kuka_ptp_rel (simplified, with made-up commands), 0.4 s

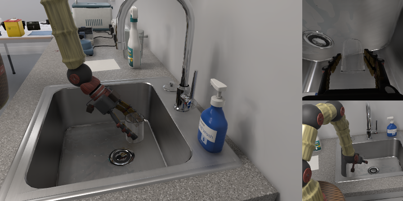R joints 22 54 45 71 0 -33 0, 689 -266 48, 64 -26 -72, 37 93 0, 82. Torso joints 400. Camera 576 -904 524, 23 85 -48, 97 -25 2

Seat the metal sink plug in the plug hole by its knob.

PTP_REL {A1 0.13, A2 -3.87, A3 -0.79, A4 2.74, A5 -0.45, A6 4.57, A7 0.39}
GRIP(97.6)
